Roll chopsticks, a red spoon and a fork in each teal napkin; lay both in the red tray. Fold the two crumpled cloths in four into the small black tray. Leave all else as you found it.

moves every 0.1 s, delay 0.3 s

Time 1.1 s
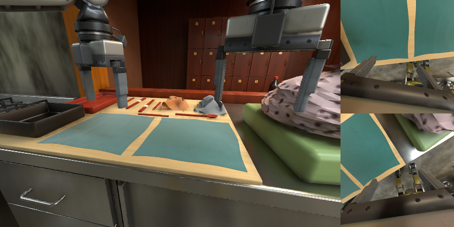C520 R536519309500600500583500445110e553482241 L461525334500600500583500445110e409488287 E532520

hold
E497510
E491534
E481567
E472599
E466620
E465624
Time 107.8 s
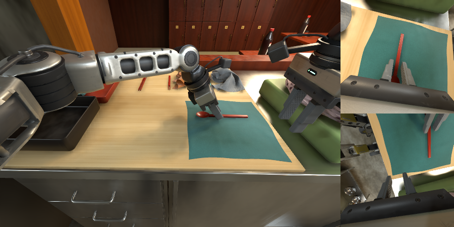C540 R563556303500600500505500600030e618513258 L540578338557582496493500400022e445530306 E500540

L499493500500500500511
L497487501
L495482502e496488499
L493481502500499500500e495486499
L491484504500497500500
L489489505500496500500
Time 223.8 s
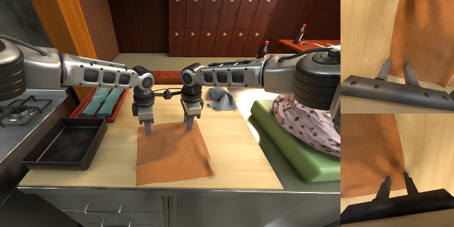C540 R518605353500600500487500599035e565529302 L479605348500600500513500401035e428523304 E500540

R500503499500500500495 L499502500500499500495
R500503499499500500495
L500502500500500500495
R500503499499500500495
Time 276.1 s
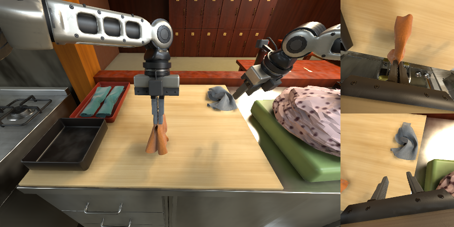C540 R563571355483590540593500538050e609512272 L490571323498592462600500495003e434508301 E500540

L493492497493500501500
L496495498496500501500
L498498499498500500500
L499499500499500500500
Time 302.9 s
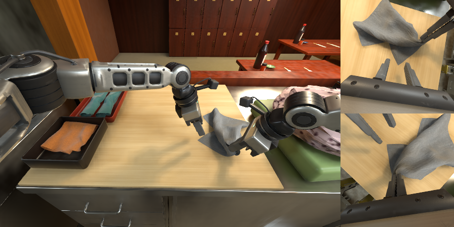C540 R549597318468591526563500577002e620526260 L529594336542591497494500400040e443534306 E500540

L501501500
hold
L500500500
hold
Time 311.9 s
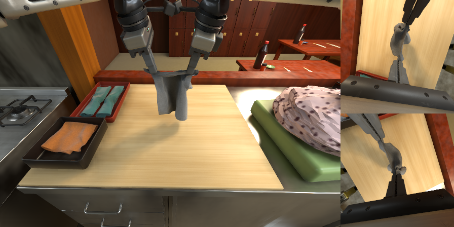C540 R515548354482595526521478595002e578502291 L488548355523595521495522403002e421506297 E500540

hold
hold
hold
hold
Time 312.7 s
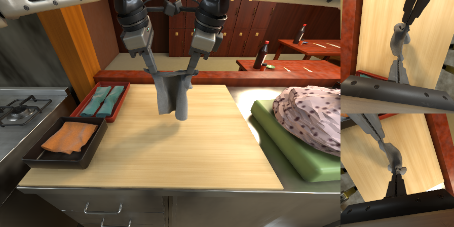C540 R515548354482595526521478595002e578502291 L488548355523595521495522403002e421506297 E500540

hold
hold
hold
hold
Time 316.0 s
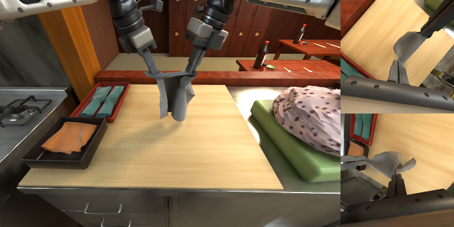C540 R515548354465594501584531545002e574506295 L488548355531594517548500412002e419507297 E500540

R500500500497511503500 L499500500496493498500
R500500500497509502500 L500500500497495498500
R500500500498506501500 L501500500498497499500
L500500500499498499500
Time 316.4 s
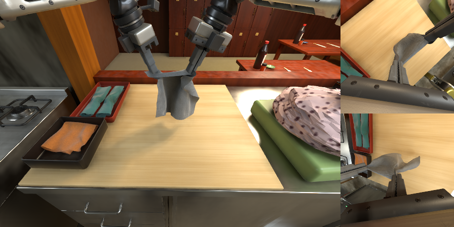C540 R515548354461592503589537528002e577505293 L488548355532594515558493419002e420507297 E500540

hold
hold
hold
hold
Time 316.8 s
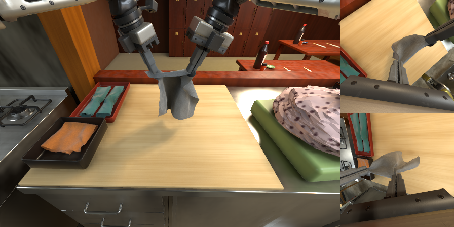C540 R515548354461592503590537524002e578505293 L488548355532594514560491421002e420507297 E500540

hold
hold
hold
hold
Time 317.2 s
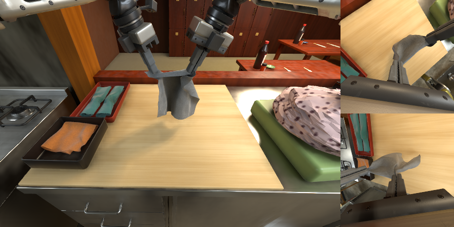C540 R515548354461592503590537524002e578505293 L488548355532594514560491421002e419507297 E500540

hold
hold
hold
hold
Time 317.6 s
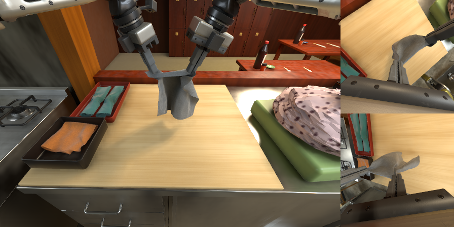C540 R515548354461592503590537524002e577505293 L488548355532594514560491421002e419507297 E500540

hold
hold
hold
hold
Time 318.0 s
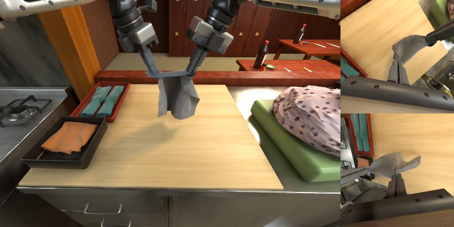C540 R515548354461592503590537524002e577505293 L488548355532594514560491421002e419507297 E500540

hold
hold
hold
hold
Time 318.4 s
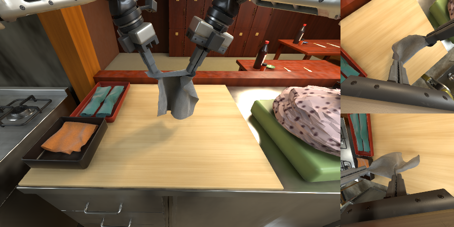C540 R515548354461592503590537524002e577505293 L488548355532594514560491421002e419507297 E500540

hold
hold
hold
hold
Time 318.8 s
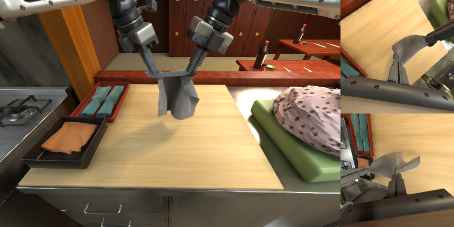C540 R515548354461592503590537524002e577505293 L488548355532594514560491421002e419507297 E500540

hold
hold
hold
hold
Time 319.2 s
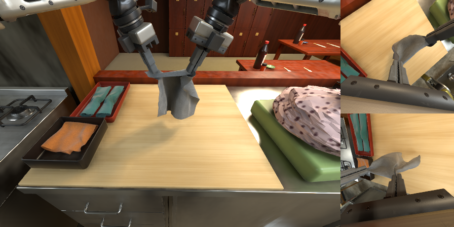C540 R515548354461592503590537524002e577505293 L488548355532594514560491421002e419507297 E500540

hold
hold
hold
R500503496 L500502497
R500506492 L500506493
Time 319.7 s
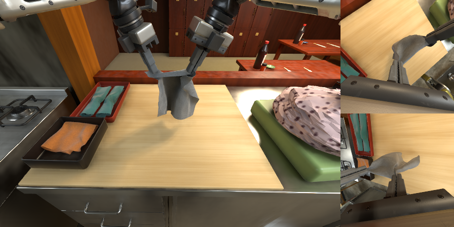C540 R515548354461592503590537524002e577505293 L488548355532594514560491421002e419507297 E500540

R500509489 L500509489
R500511487 L499512486
R499514484501500500500 L499514483
R499516482502501500500e515497492 L499516482500500500500
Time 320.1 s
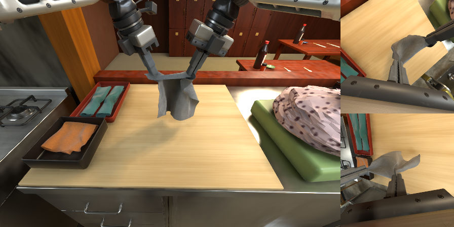C540 R515551350461592503590537524002e580506292 L488551352532594514560491421002e417508296 E500540

R499517481502501500500 L498517481501500500500
R498519480502501500500 L498519480
R497520480503501500500 L498520480501500499500e486502493
R498520480503501500500 L498521481501500499500
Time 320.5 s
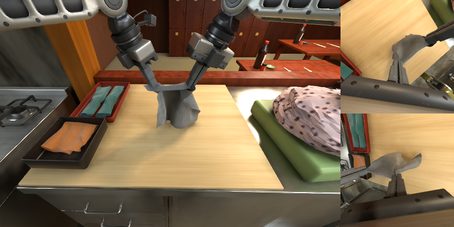C540 R515557344461592506590536524002e586505289 L487557345532593515560492421002e411509294 E500540

R499520481502501500500 L498520481501500500500
R499520482501501500500 L498521482501500500500
R499521483501501500500 L498521483501500500500
R498521483502500500500e504500497 L499521484
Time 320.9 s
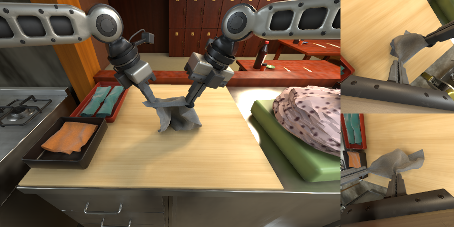C540 R513567334461592511590535524002e592506286 L486567336533593517560493420002e405511292 E500540

R498522484e503500498 L499521484501500500500
R499522484501501500500 L498522484
R499522484502501500500 L499522484501500500500
R499522484502501500500 L499522483
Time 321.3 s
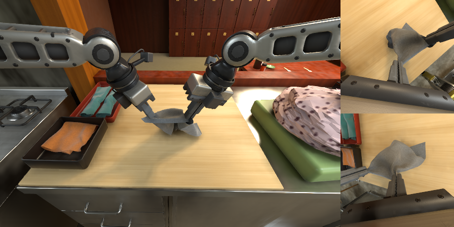C540 R513575328462591513590535525002e594507285 L485575330533593518560494420002e402514291 E500540

R499522484502501500500 L498522483501500500500e495504498
R498523483502501500500 L498523484501500499500e497505499
R498523483502500500500e498505504 L499523484501500499500
R499522484502500499500e500512505 L499522484501500500500
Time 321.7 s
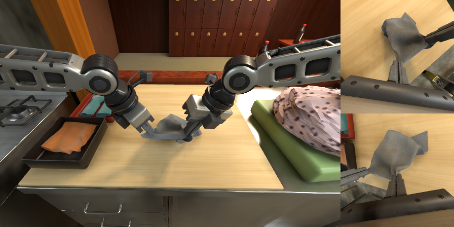C540 R512585321462591516591534524002e594508285 L484585322533592520560495420002e399516290 E500540

R499520486503501500500e501512504 L498520485501500500500
R498518486503501500500 L498519486501500500500
R498517485503501500500 L498518486502500500500
R498517485503501500500 L498516486502500499500
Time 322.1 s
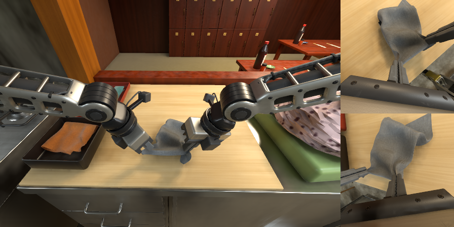C540 R511595313462590520591533525002e594511287 L483595315534592521560496420002e398520290 E500540

R498514488503501500500 L498513488
R498509492 L499509492501500500500
R499504496501501500500 L499505496
hold
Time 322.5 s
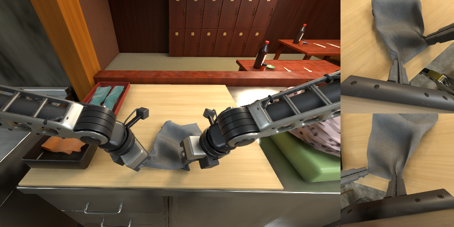C540 R510601308463590524592532525002e593516289 L483601310535591523560497420002e397524290 E500540

hold
hold
hold
R502496500500499498533 L499496500500500500533
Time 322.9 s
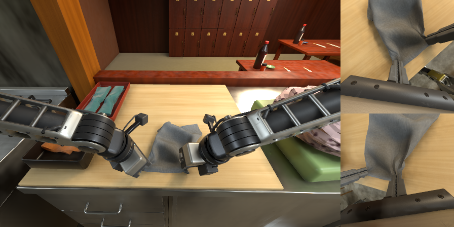C540 R510602307463589525592531524002e593518290 L482602309534591524560498420002e397525290 E500540

R504491500500497497500 L498492500501501501500
R506487499499495495500e501486495 L496489499501502501500
R508485499499494494500e504489494 L495487500500503502500
R509485501500492494500e506490493 L495486501499503502500
R510486501500491495500e505489492 L494486502499504502500
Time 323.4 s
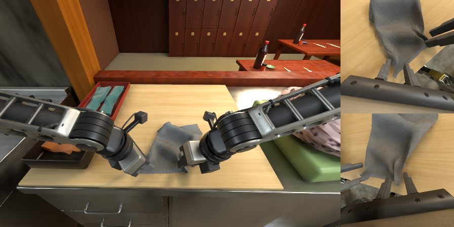C540 R512598307467592523592526529035e593514288 L481599309534591524559500419035e396523289 E500540

R512487503500489494500 L492487503499506502500
R515487504500487494500 L490486505498507502500
R516488505500485494500 L489486506498508503500
R516488506501485494500 L490487506498509504500
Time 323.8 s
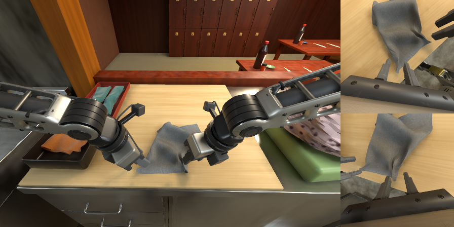C540 R516593307471594519589520540035e595509285 L479594309533592521553500415035e394519286 E500540

R514489506501486495500 L490488506498508504500
R512491506501487496500 L491490506499507503500e499493496
R509494504501490497500 L493493505499505502500
R507496503501494497500 L496496503499503502500
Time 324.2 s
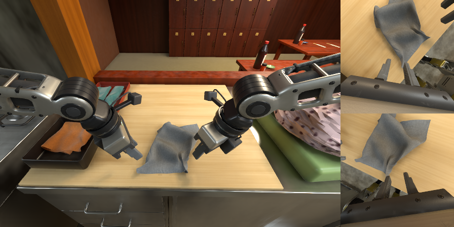C540 R523588309475596514580512559035e599507281 L474588312530594514543500410035e391516283 E500540

L498498502500502501500
R501499500
L500500500
hold
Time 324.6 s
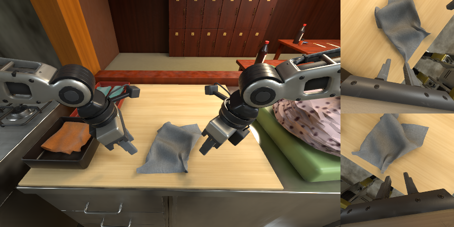C540 R526586311478597512574509566035e601507279 L472586314529595512537500407035e391515282 E500540

R500500501500499500495 L500500500500500500495
R501500507501499500500 L500500505500502499500
R503501514502499500495e499500501 L500501511501504498495
R504501524503497501500e499502502 L500502518501507496500
R505500531504496501495 L501502523501510495495
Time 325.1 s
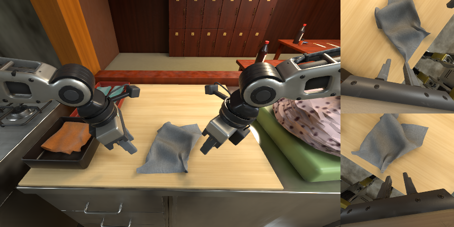C540 R526585311478597512574509567030e601507279 L472586314529595512537500407030e391515282 E500540

R506500535504496501500 L501502526502512495500
R505500535504496501495 L501503526502512495495
R502502532504496501500 L502505524501510496500
R499506529504496501495 L504507522501509496495
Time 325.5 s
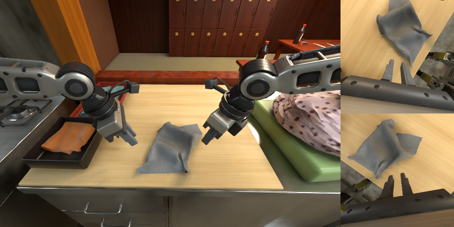C540 R528586324476596516570506571020e600509281 L473586324537593509523500403020e391519284 E500540

R497511529504496501500e489508512 L506512522501510497500
R495515529504497501497e487509513 L509516522501510497497
R494518527503497501500e488514513 L511518521500509497500
R494519524503497501497e489516512 L510518518500507497497
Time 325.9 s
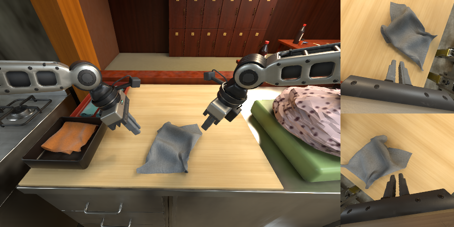C540 R529588337473594520565503576010e598514285 L474590334543590503508500400010e395525289 E500540

R495515518503498501500e491512509 L508514513501506498500
R496510512502498501500e493507506 L506509509501504499500
R498505506 L503505504
hold
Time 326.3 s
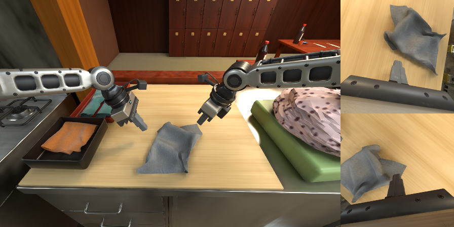C540 R526596347471593522562500578000e593519290 L479597341547588498496500400000e402531294 E500540

L500500500500500500500
hold
L501500500
R499502500 L505502501
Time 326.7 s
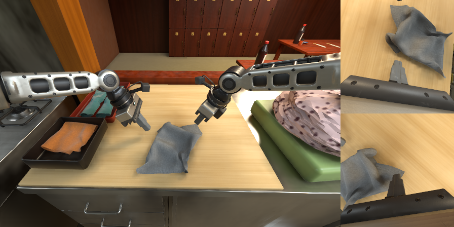C540 R526597349470593523561500579000e592520291 L480598342547588498495500400000e403532295 E500540

R497503501 L510504501500500501500
R496506502 L515506502500500502500
R495508502 L518507502500500503500e517497509
R495508502 L518506501500500503500e519496510
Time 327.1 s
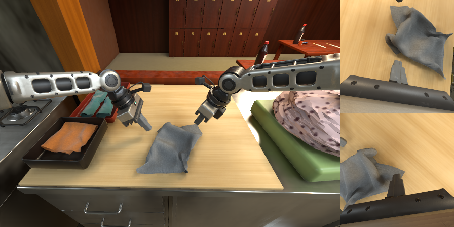C540 R525598349471593523561500579000e591521291 L482599343546589498495500400000e405533296 E500540

R495508502 L517503500
R496508501 L513503500500500501500
R497507501 L509503500500500501500
R498505501 L505505500
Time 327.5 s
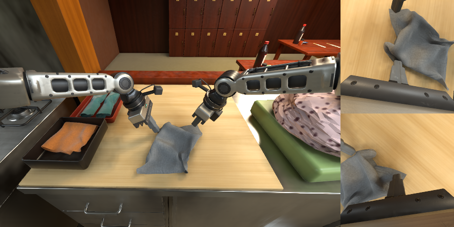C540 R523602350470593523561500579000e589522293 L490602343543590497494500400000e412532300 E500540

R499505500 L503506499
R499504500 L502505500
R500503500 L501504500
hold
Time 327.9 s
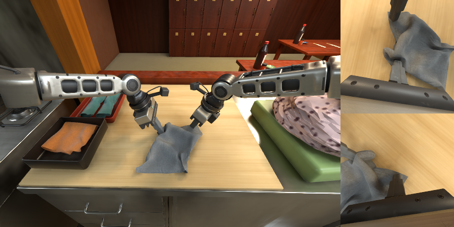C540 R522604350471593523561500579000e588524294 L492604343542591497495500400000e415533301 E500540

hold
R500502500
L499501501
R501502500 L496501503
L493501505
R502502500 L490501508
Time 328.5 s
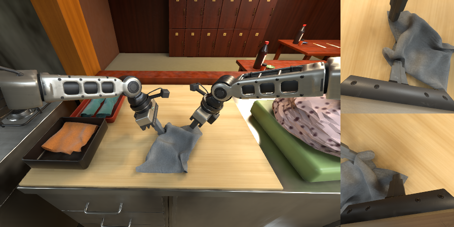C540 R522604351470593523561500579000e588524294 L492604343542590497494500400000e415534301 E500540

R502502501 L489501509
R502502501 L489501509
R502502500 L489501509
R502502500 L489501509
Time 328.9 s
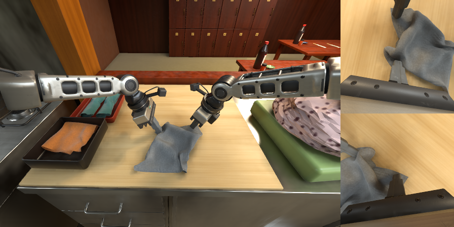C540 R523604351470593523561500579000e588524294 L489604346543590497495500400000e414535301 E500540

L490501509
R502502501 L490501509
L492501507
L494501506
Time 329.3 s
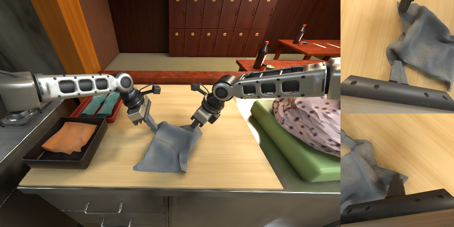C540 R523604351470593523561500579000e588524294 L484604350543590497494500400000e413536300 E500540

L497501504
hold
hold
R501502502 L498501503
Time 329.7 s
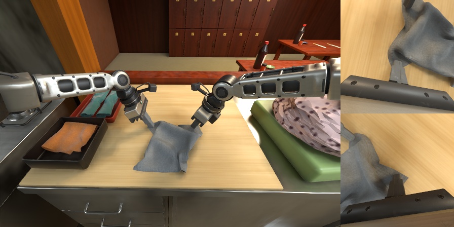C540 R523604351470593523561500579000e588525294 L482604352543590497495500400000e413537300 E500540

R501502504 L497501507
R500502506 L496501510
R500502507 L495501512e507499503
R499502508 L494501513
R500502508 L495501513
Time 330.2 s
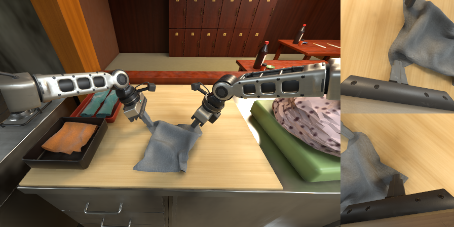C540 R523604352470593523561500579000e588525294 L480604354542591497494500400000e414537301 E500540

R500502508 L496501513
R499502507 L496501513
R499502506 L497501510
R499502505 L498501507
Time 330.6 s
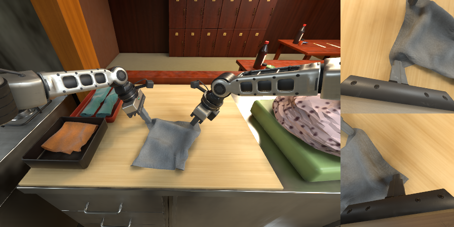C540 R523604355470593523561500579000e586526295 L479604359543590497494500400000e418537302 E500540

L499501504
hold
L500501501
hold
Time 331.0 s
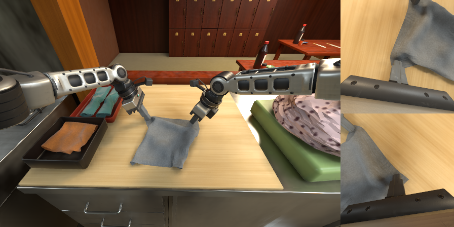C540 R523604357470593523561500579000e585527296 L477604363542590497494500400000e420539303 E500540

R501501500
R502497499
R503493497
R503487495e505488496
R502486492
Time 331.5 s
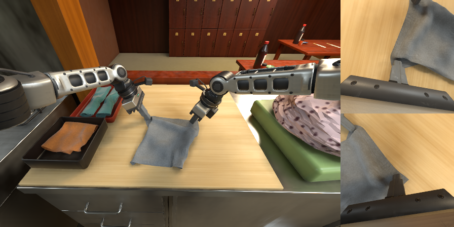C540 R523604357470593523561500579000e586527296 L477604363542590497494500400000e421539303 E500540

R501488486500499500500
R501493479500497500500
R499494471500495500500
R499495465499493500500
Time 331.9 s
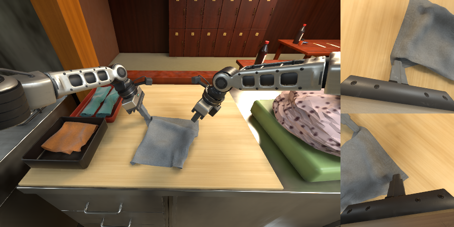C540 R524599354470593523561500579000e589522293 L477604363542590497495500400000e421539303 E500540

R499496462499491500500e516491488
R499498461500491500500e513491489
R497499464500491500500
R496501467500491500500
